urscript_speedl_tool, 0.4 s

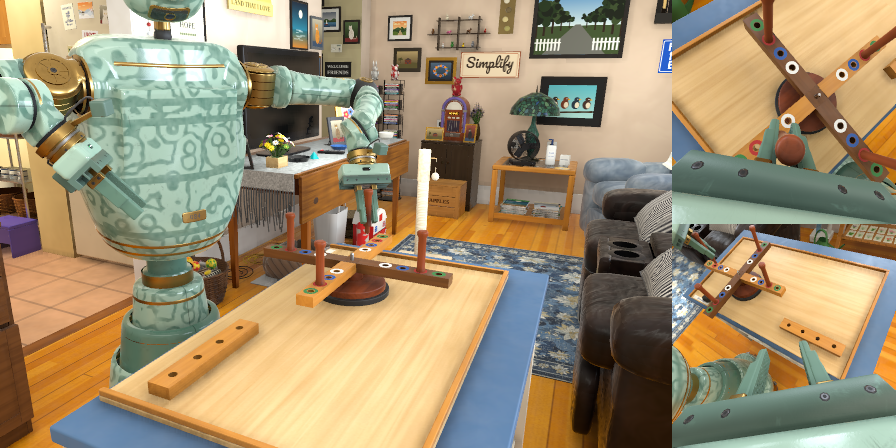R -313 197 795, 65 74 17, 26 0 -97, 42. L 75 303 1129, 10 88 -47, -97 -1 -23, 15. Base. Camera 1230, 0 27 96, 100 -1 0

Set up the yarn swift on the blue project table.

speedl(in_tool([0.000, 0.000, 0.000, 0.00, 0.00, 0.00]), a=5) # right
rq_move(158) # right
speedl(in_tool([-0.079, -0.082, 0.003, 0.05, 0.00, -0.12]), a=5) # left
rq_move(255) # left
set_base([0.000, 0.000, 0.000])
